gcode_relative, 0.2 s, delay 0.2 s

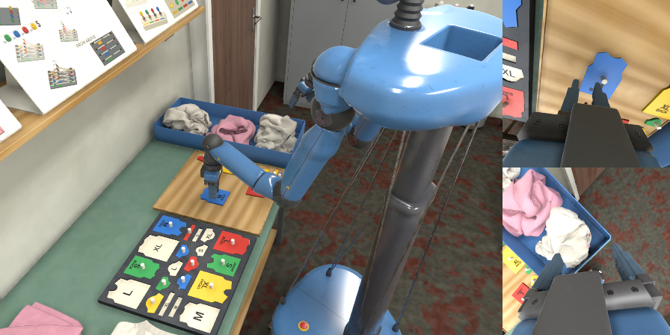R 517 -308 227, 41 -9 -91, -21 -98 0, 94. L 503 249 63, 1 1 -100, 53 -85 -1, 28. Base. Camera -355 1058 1105, 51 -60 -62, -75 -66 2

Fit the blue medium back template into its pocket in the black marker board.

T2 G91 G1 X5.8 Y-5.7 Z-2.2 A-0.1 B0.1 C0.3 S28.1
